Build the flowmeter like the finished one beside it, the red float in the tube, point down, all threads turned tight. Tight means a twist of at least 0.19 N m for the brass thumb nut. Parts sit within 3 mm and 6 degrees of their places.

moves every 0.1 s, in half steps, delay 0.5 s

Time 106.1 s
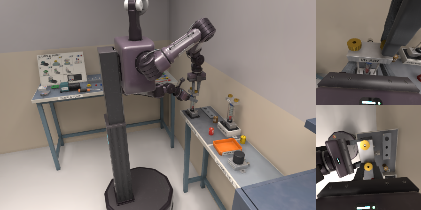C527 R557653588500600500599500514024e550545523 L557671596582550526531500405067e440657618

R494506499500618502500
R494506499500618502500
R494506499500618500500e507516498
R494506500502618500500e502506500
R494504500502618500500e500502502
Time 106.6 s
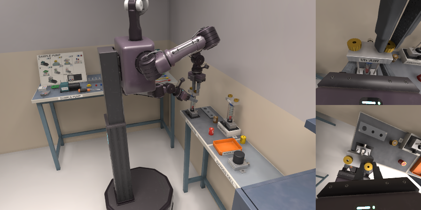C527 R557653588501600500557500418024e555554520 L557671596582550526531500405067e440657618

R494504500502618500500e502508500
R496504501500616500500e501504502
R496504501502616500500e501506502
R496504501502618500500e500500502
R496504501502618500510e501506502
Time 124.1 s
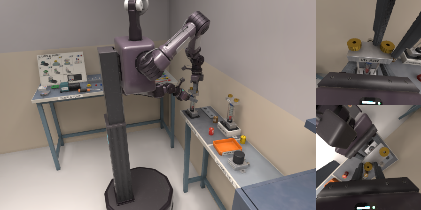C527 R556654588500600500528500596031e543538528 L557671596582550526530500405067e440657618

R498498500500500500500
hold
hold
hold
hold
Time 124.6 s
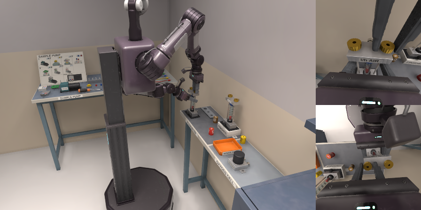C527 R556654588500600500469500595024e538534531 L557671596582550526531500405067e440657618

R496500501500546500500
R496500501500592500500
R498500501502610500500
R498500501502612500500
R498500501502610500500
R496500501502612500500
R496498501500612500500
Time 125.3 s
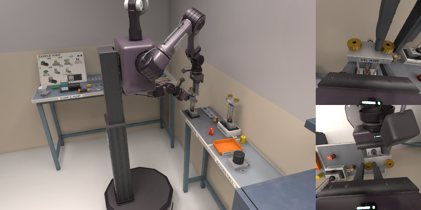C527 R556654588500600500482500598024e539534530 L557671596582550526531500405067e440657618

R496498501500612500500
R496498501502610500500e521528489
R496500499502610499500
R496498501500612498500
R496498501500612500500
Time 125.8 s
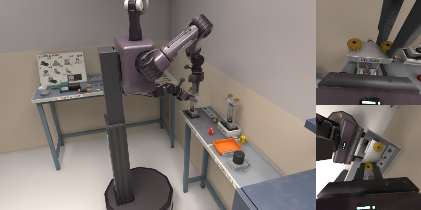C527 R557654588500600500575500566024e547542525 L557671596582550526530500405067e440657618

R496498501502612500500
R496498501502612500500e515530491
R496498501502610500500
R496498501500610500500
R496498501500612500500
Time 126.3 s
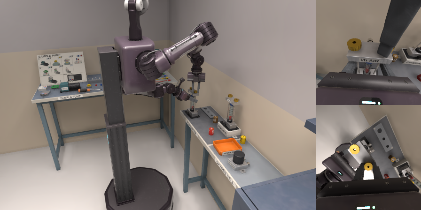C527 R557654588500600499595499469024e553549522 L557671596583550526530500405067e440656618

R496498501502612500500e505512497
R496498501502612500500e500502500
R496498501500612500500e500500502
R495498503500610500500e500500502
R495498503500610500500e500500502
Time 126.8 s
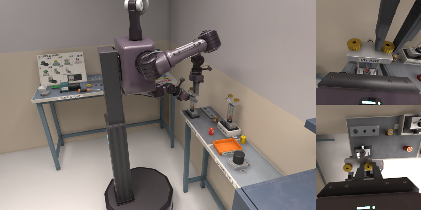C527 R557654588500600499521499402024e557558519 L557671596582550526530500405067e440656618

R496498501502612500500e500500500
R496498501502612499500e500500500
R495498503500612498500e501504502
R495498503500610500510e501506502
R495498503502610500508
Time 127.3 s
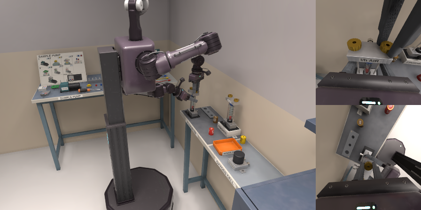C527 R557654588500600500426499432024e558559519 L557671596582550526530500405067e440657618

R496498501502604500500e507520498
R498498501502564500500
R498498501500514500500
R498498500500458500500
R498498500500414500500
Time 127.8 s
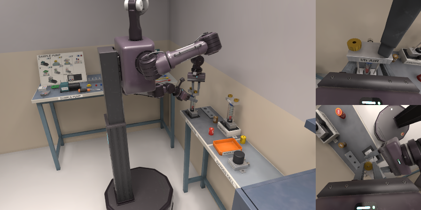C527 R557654588500600500404500530024e558559519 L557671596582550526530500405067e440657618

R497498497500396500500e490474506
R497498497500392500500
R498498500500390500500e488472507
R498500500500390500500
R498500500500392500500e485472511
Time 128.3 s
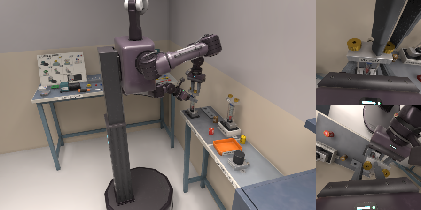C527 R556654589500600500420500559032e559561519 L557671596582550526531500405067e440656618

R499498498500392500500
R499498498500392500500
R498498500500392500500e482472512
R498498500500390500500
R498498500500390500500e478470515
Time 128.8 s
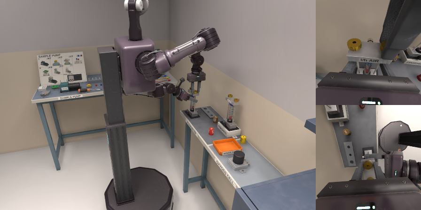C527 R556654589500600500407500462032e556554520 L557671596582550526531500405067e440657618

R499500498500392500500
R499498498502392500500
R498498500502392500500e475474516
R499498498500392500500e480480515
R499498498500392500500e494494509
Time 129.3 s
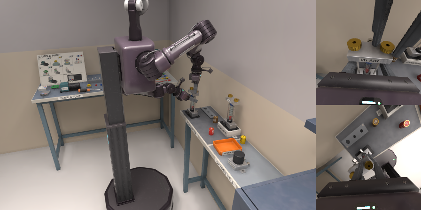C527 R556654589500600500485500401032e551546523 L557671596582550526531500405067e440657618

R499500498500392500500e501502502
R498500500500392500500e501502502
R498498500500392500500e500502502
R498498500500392500500e500500502
R499500498500392500500e500500500
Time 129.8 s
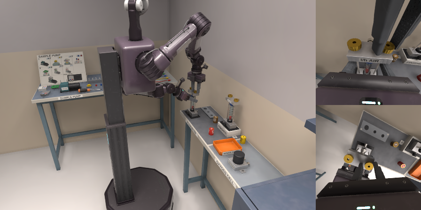C527 R556654588500600500578500437032e544539527 L557671596582550526531500405067e440657618

R499498498500390500500e500500500
R498498500500390500500e500502500
R498498500500392500500e504504499
R498498500500392500500
R499500498500392500500
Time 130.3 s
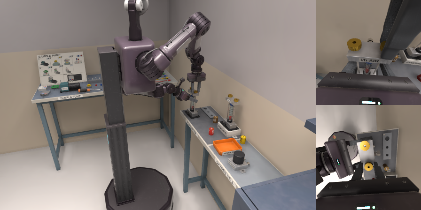C527 R556654588500600500594500534032e544538528 L557671596582550526531500405067e440657618

R496500499500398500483
R498498500500436500500
R499498498500476500500
hold
hold
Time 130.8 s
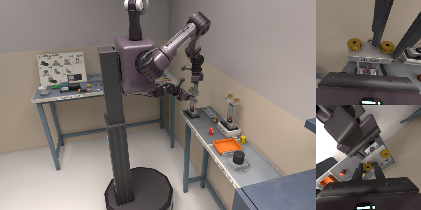C527 R556654588500600500518500598032e543538528 L557671596582550526531500405067e440656618

R498498501
hold
hold
hold
R498498501502548500500
